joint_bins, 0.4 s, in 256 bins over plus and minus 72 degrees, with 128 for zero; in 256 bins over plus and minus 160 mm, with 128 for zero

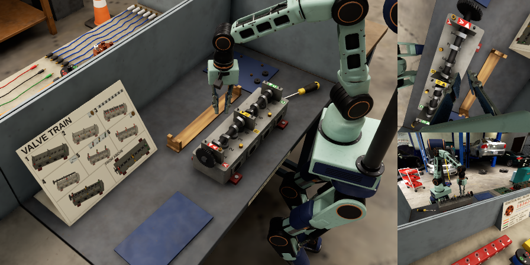R joints -32 12 -19 108 5 62 79, 438 110 199, -1 0 -100, 93 37 -1, 21. Torso joints 355. Base. Camera 159 1109 1140, 24 -65 -72, -94 -34 0

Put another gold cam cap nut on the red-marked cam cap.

149 133 127 129 130 123 62 39 128 128 128 128
